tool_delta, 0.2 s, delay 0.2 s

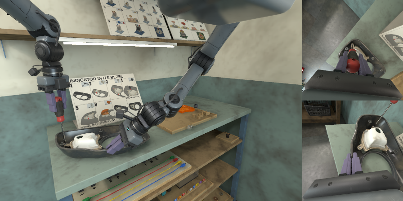R -153 321 507, -76 65 -1, -33 -38 86, 6. L -368 178 581, -4 100 2, 40 0 91, 32. Base. Camera 1217, -1 26 96, 100 2 0

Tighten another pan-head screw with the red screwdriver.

R499500501499500499494 L499501503495500600469
